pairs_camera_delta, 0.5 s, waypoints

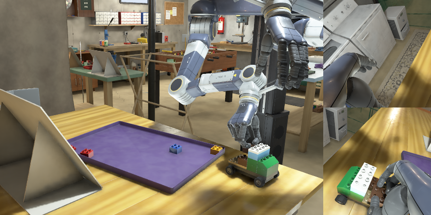R 272 122 958, 21 98 1, -73 17 -66, 11, tips 18 29 107, 18 64 108, 6 45 63, -10 43 56, -22 42 51. L 246 -70 719, -17 95 25, -19 -28 94, 96, tips 15 12 123, 21 -106 124, 4 -106 125, -13 -107 122, -28 -104 102. Base. Camera 1426, 1 -96 -27

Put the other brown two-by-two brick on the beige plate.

R: position x=+1 y=+12 z=+3 rotation rx=-0.2 ry=-0.1 rz=-0.1 grip=-4 thumb thumb_x=+0 thumb_y=+4 thumb_z=-2 index index_x=+0 index_y=-2 index_z=-2 middle middle_x=+0 middle_y=-1 middle_z=+3 ring ring_x=+0 ring_y=+0 ring_z=+1 little little_x=+1 little_y=-1 little_z=+1 | L: position x=+0 y=+0 z=+0 rotation rx=-0.1 ry=+0.0 rz=+0.0 | base forward=+0 left=+0 turn_left=+0.0
